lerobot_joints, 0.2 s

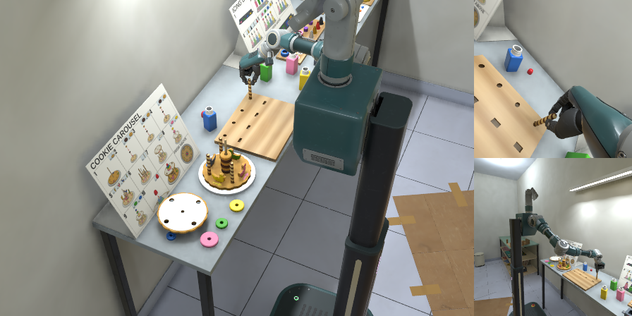R joints 8 54 -4 61 81 -49 -45, 495 -537 99, 0 -1 -100, 98 21 0, 0, tips 15 36 124, 16 58 126, 7 43 73, -10 40 64, -21 39 58. Torso joints 868. Base. Camera -202 1114 1530, 29 -63 -72, -92 -40 -2
{"j1.pos": 8.5, "j2.pos": 53.9, "j3.pos": -3.9, "j4.pos": 61.2, "j5.pos": 80.8, "j6.pos": -48.8, "j7.pos": -45.3, "grip.pos": 0, "thumb_x.pos": 15.2, "thumb_y.pos": 36.5, "thumb_z.pos": 124.3, "index_x.pos": 15.8, "index_y.pos": 58.0, "index_z.pos": 125.5, "middle_x.pos": 6.5, "middle_y.pos": 43.4, "middle_z.pos": 72.7, "ring_x.pos": -9.7, "ring_y.pos": 40.2, "ring_z.pos": 64.2, "little_x.pos": -21.2, "little_y.pos": 38.9, "little_z.pos": 58.2, "t1.pos": 867.5, "forward.pos": 0.0, "left.pos": 0.0, "turn_left.pos": 0.0}

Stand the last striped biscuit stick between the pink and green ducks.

{"j1.pos": 7.6, "j2.pos": 55.0, "j3.pos": -3.4, "j4.pos": 63.1, "j5.pos": 80.8, "j6.pos": -49.3, "j7.pos": -43.7, "grip.pos": 0, "thumb_x.pos": 17.2, "thumb_y.pos": 52.6, "thumb_z.pos": 117.6, "index_x.pos": 18.8, "index_y.pos": 40.0, "index_z.pos": 118.5, "middle_x.pos": 6.5, "middle_y.pos": 43.4, "middle_z.pos": 69.7, "ring_x.pos": -9.7, "ring_y.pos": 40.2, "ring_z.pos": 61.3, "little_x.pos": -20.1, "little_y.pos": 38.8, "little_z.pos": 56.2, "t1.pos": 867.6, "forward.pos": 0.0, "left.pos": 0.0, "turn_left.pos": 0.0}
